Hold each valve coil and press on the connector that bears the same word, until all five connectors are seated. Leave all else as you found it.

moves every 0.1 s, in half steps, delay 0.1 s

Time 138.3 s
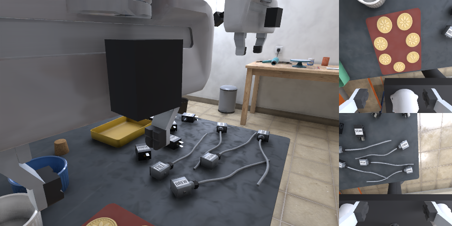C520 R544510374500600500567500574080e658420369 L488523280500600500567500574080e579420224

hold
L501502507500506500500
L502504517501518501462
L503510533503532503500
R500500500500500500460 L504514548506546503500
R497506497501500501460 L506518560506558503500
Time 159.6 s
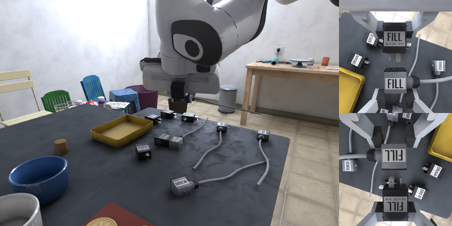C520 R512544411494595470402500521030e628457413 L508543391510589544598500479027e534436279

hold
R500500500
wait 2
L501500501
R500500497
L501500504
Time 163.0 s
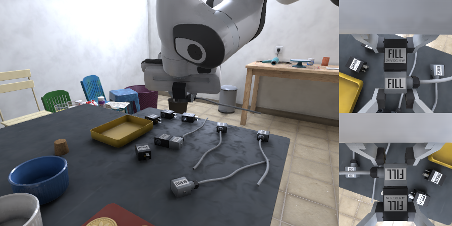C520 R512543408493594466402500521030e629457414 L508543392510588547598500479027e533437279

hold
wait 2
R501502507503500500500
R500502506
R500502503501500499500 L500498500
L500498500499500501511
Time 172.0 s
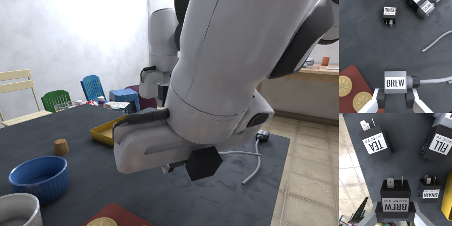C520 R495555418503600499435501424030e610483403 L502548320482589543592499539027e553420255

R524458467497534500500 L518474573500504503500
R527466467499538499500 L523488590500506503500
R525476466499536499500 L526496599501506501500
R524482467500532500500 L527494600503506500500
R521490473500530500500 L527496603501506501500
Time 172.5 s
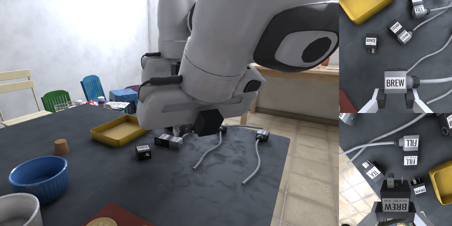C520 R501545409502600497413500451030e617466405 L508544341483589543593500536027e556421259

R519496474500526500500 L526496604501506501500
R515498472500518500500 L524496606503506500500
R512500472499512499500 L521494603503506500500
R511500476499506499500 L516498586e528526545
R506500480 L512498563501504501500
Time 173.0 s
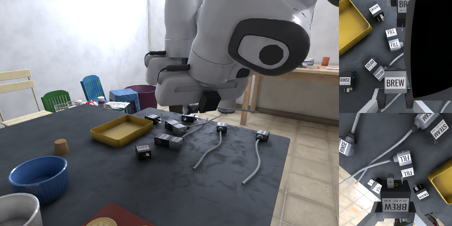C520 R506545401502600497405501469030e621458403 L514543371485589544595500532027e563429277

R503496486 L506498536
R503498489 L498500515
R502500496 L501500507501500499500
hold
hold
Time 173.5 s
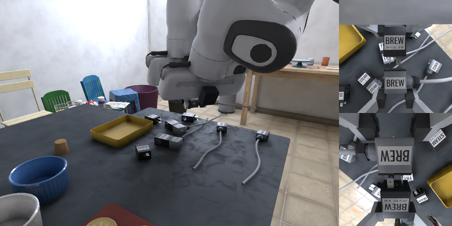C520 R507544398501600497405500469030e621457403 L514543377486588545595500531027e564431279

hold
hold
R501500499 L499502501
hold
R502500496 L497502503
R502500496 L498500504
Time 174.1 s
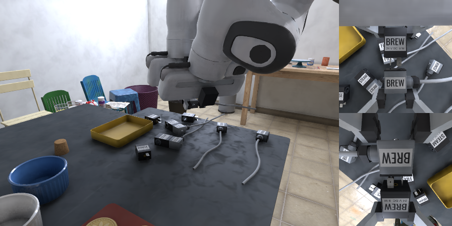C520 R507544398501600497405500469030e621457403 L514543377486588545595500531027e564431280

R500500494 L498500504
R500498494 L500498506
R502500493 L497500506
R503500492 L498500507
hold
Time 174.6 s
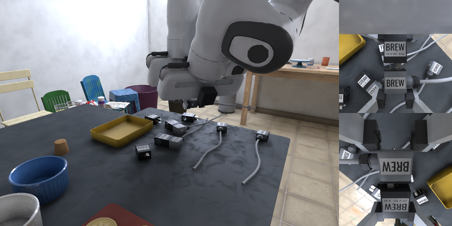C520 R507544397501600497405500469030e621457402 L514543378486588544595500530027e564432281

hold
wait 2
Le489500500
hold
R500498489 L495498507e487500501
R503498486497500500500 L495498510503500500500
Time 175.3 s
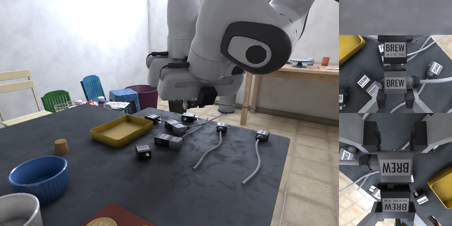C520 R508544397501600497405500469030e621456402 L514543378486588544595500530027e562432280

R503500483 L495500510
R505500482496498498500 L495498513504498502500
R504498477493498498500 L494498514
R504500475 L492498515504498502500
R504500475493496498500 L492498515504500502500
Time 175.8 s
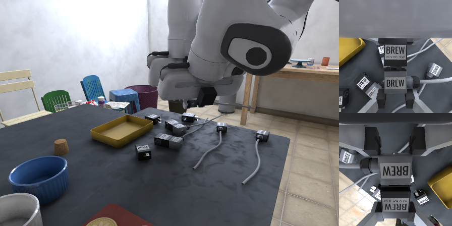C520 R508544397501600496404500471030e622456403 L514543379485588546595500530027e561432280

R504500472 L492498515506500503500
R504500475494498497500
L494498511504498502500
R501500480 L494496508503498500500
R501500486 L497496503
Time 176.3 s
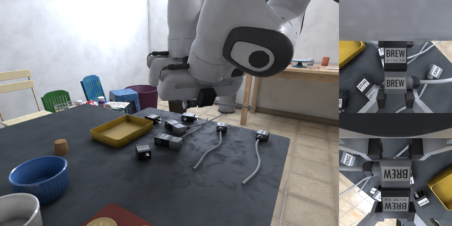C520 R508544397502600493405500470030e622457403 L513544379485586548595500530027e559432281

R499500493500498500500 L499498499500498500500
R497502497 L500498497
R497502503 L500498497499500499500
R500502506501500501500 L502498496
hold
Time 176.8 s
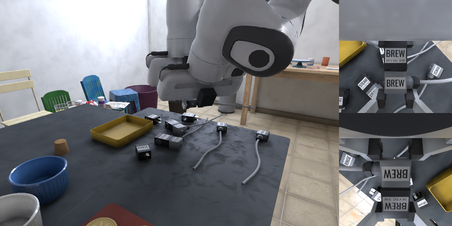C520 R508544396503600493405500469030e621457403 L513543379485587547595500531027e560432280

R498500507
hold
hold
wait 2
R500502506 L503498500
R501502504 L501498501500500500511
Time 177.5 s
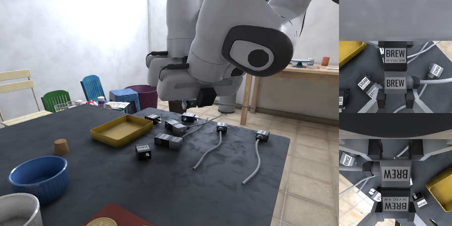C520 R508544396502600493405500469030e621457403 L513543378485587547595500531027e560432280

R501500501
R500500500
hold
hold
hold
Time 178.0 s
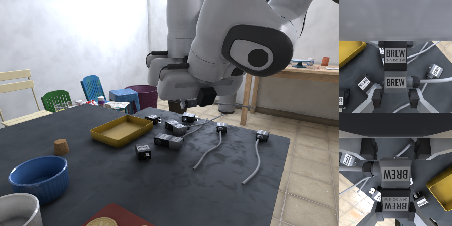C520 R508544396502600494405500469030e621457403 L513543379485587547595500531038e560432280

hold
R498498504 L503500489
R497500511500498500500 L505496479500502500500
R491500525500492500500 L505492470500512500500
R484500539501484499500 L503492470499522499500
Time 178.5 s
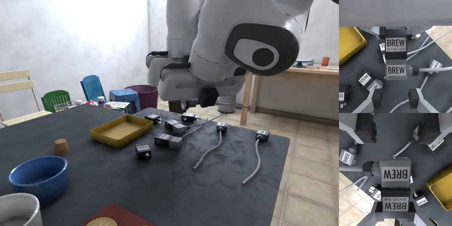C520 R507544398502600494405500467030e621457403 L514542375485587548596500529038e560431279

R477498554503470500500 L492496477496538498500
R469500564503458503500 L485502490496552498500
R466500572503452503500 L478506491496560498500
R465502574504450502500 L478506491496564498500
R465504568504452502500 L478504491496564501500
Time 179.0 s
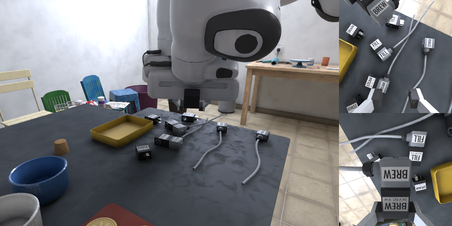C520 R499544415502600497424500435030e616467405 L511542371507588546599500484038e552428272

R469512561503458503500 L476506489496562501504
R480528543503470503500 L478504488497562500500
R488542525504484502500 L476504489497564500500
R493554507503494500500 L476504489496564501500
R496558501 L476506489497562503500
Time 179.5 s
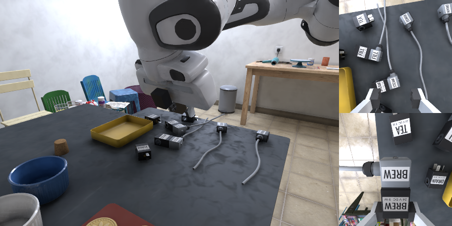C520 R493553427501600499447500415030e609486402 L504544368533590528565500424042e543430274

R499558499 L476506489500560503500
R500552500 L476506489499562501500
R500538500 L476504489497562503500
R500524500500498500510 L476504489498562504500
R500512500500498500507 L476506489500562503500
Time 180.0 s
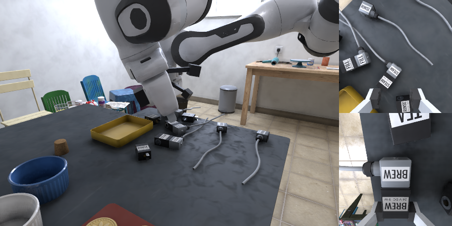C520 R493565427501600499447500415030e608492402 L498545365540592506515500401042e537434278

L474506489500560503500
L474506489500560503500
L475506491501562504500e495518518
L475506491501562504500
L475506491501562504500
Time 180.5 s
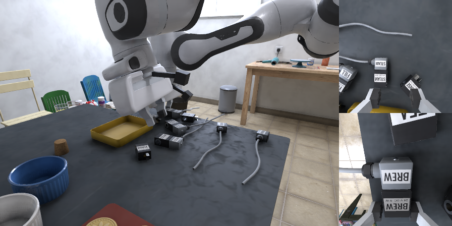C520 R493566427501600499447500415037e608493402 L491547361533593483454500411042e533440283

L472506490503562503500
L475506491503562503500
L476504492503558503500
L479504492501552501500
L483504494501540501500
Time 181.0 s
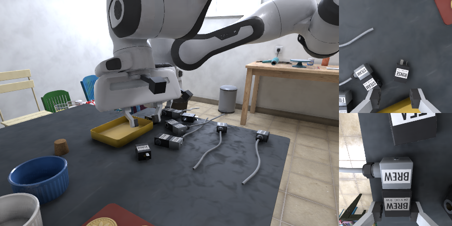C520 R493566427501600500447500415037e608493402 L484548359516594471412501452042e532442285

L492502497501524501500
L496502498501510501500
L497500500
hold
L500500500500500500500
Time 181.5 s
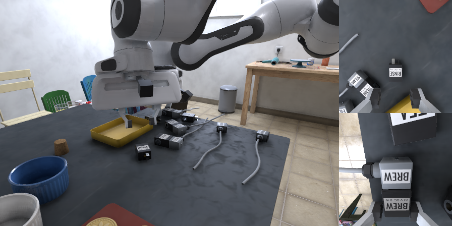C520 R493566427501600499447500415037e608493402 L482549358511595470405500468042e532442284

L500500500
R500498500
R500490500
R504476499
R523456498499498499500
R547440498495494494500e539420545
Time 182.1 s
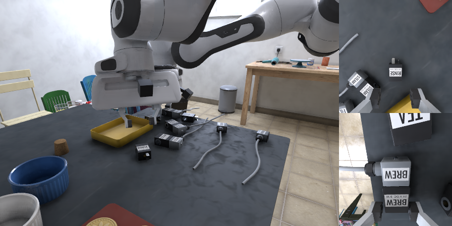C520 R493563427501600500447500415037e608490402 L482549358511595469405500468042e532442284

R574432492492488488500
R591438478491484484500
R591456457489484483500
R580478437489482480500
R567496422491480478500
